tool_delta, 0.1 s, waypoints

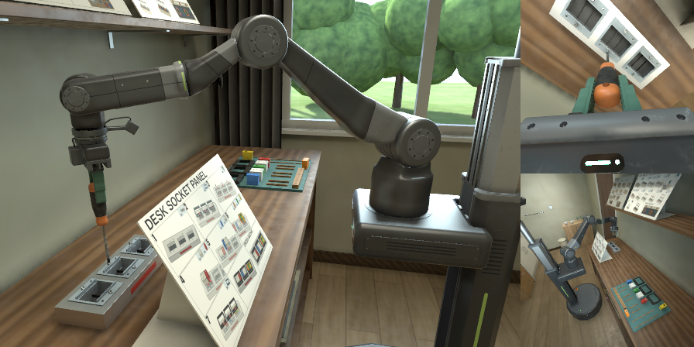R -360 319 804, -1 100 0, 55 0 -83, 31. Base. Camera 541, 0 32 95, 100 0 0

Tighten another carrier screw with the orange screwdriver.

R501499502500500585491 B500500500
